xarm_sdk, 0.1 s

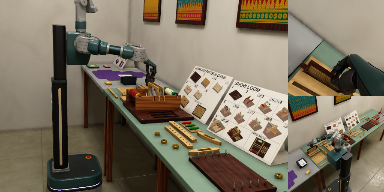R 601 58 921, 0 0 -100, 100 1 0, 4, tips 15 39 125, 23 58 126, 6 58 126, -10 40 64, -21 39 57. Base. Camera -195 -2113 1348, 32 92 -25, 95 -32 5
arm.set_servo_cartesian([600.7, 57.5, 921.5, -179.9, 0.0, 90.5])
arm.set_gripper_position(32)
arm.move_thumb(14.7, 39.0, 124.9)
arm.move_index(23.4, 57.7, 125.7)
arm.move_middle(6.4, 57.5, 125.7)
arm.move_ring(-9.8, 40.3, 63.8)
arm.move_little(-21.1, 39.3, 57.4)
base.move(0.0, 0.0, 0.0)

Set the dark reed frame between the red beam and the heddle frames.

arm.set_servo_cartesian([600.9, 56.8, 940.5, -180.0, 0.0, 90.5])
arm.set_gripper_position(0)
arm.move_thumb(15.8, 51.6, 120.5)
arm.move_index(22.5, 51.6, 123.6)
arm.move_middle(6.1, 52.5, 123.9)
arm.move_ring(-9.8, 40.4, 60.9)
arm.move_little(-20.4, 40.3, 55.1)
base.move(0.0, -0.2, 0.0)
